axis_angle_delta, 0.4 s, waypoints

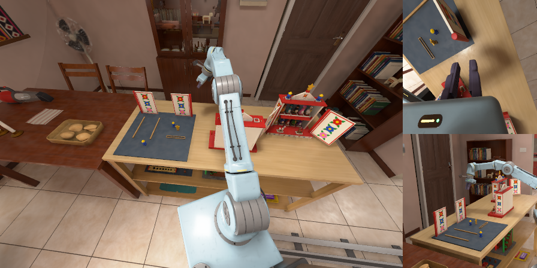R 772 -95 272, 28 34 -90, 74 -67 -3, 19. Base. Head -19 49. Camera 14 159 710, 62 -21 -76, -32 -95 0

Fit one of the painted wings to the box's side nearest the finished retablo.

position: 3.2 6.6 -1.3; rotation: -0.04 -0.57 0.82 3.6
base: 0.0 0.0 0.0
